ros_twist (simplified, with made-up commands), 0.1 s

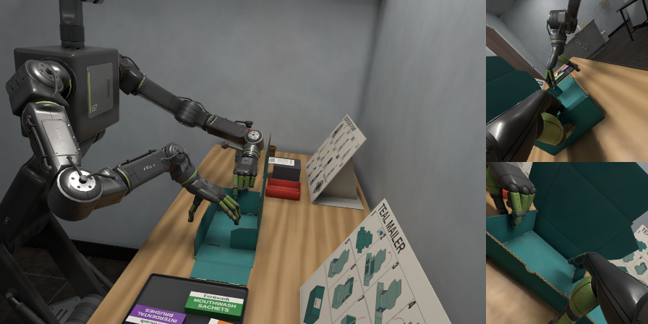R 477 -103 864, 11 3 -99, 99 11 11, 96, tips 15 -18 120, 21 109 123, 3 113 121, -13 113 118, -28 109 99. L 520 94 856, -3 -32 -95, 9 94 -32, 0, tips 18 -40 122, 17 -63 125, 6 -45 62, -11 -43 56, -22 -42 51. Base. Camera 634 -1111 1394, -8 94 -32, 99 12 8

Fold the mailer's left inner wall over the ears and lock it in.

right_twist: {linear: {x: 0.000, y: 0.000, z: 0.000}, angular: {x: 0.00, y: 0.00, z: 0.00}}
right_gripper: {position: 0.096}
right_thumb: {thumb_x: 0.000, thumb_y: 0.000, thumb_z: 0.000}
right_index: {index_x: 0.000, index_y: 0.000, index_z: 0.000}
right_middle: {middle_x: 0.000, middle_y: 0.000, middle_z: 0.000}
right_ring: {ring_x: 0.000, ring_y: 0.000, ring_z: 0.000}
right_little: {little_x: 0.000, little_y: 0.000, little_z: 0.000}
left_twist: {linear: {x: -0.007, y: -0.001, z: 0.003}, angular: {x: 0.54, y: -0.10, z: -0.12}}
left_gripper: {position: 0.000}
left_thumb: {thumb_x: 0.000, thumb_y: 0.000, thumb_z: 0.000}
left_index: {index_x: 0.000, index_y: 0.000, index_z: 0.000}
left_middle: {middle_x: 0.000, middle_y: 0.000, middle_z: 0.000}
left_ring: {ring_x: 0.000, ring_y: 0.000, ring_z: 0.000}
left_little: {little_x: 0.000, little_y: 0.000, little_z: 0.000}
cmd_vel: {linear: {x: 0.000, y: 0.000}, angular: {z: 0.00}}
